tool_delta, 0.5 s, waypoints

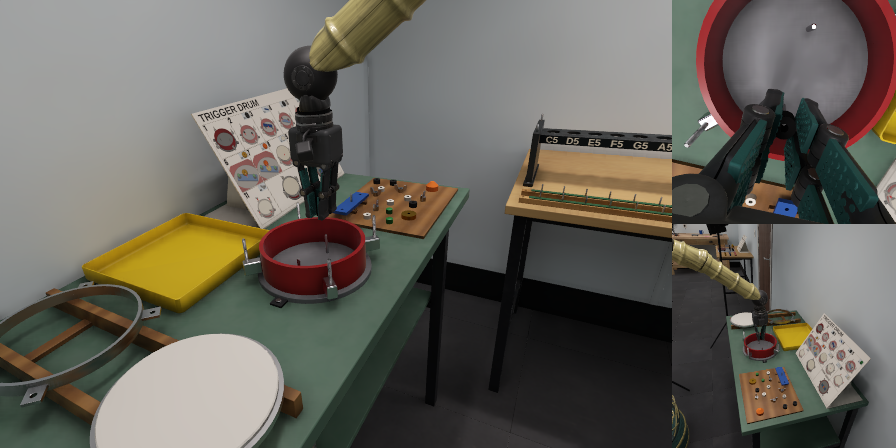R -46 301 698, 0 100 0, -88 0 48, 14. Base. Camera 417, -3 44 90, 100 6 0

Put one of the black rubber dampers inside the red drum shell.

R578505534500501500486 B500500500
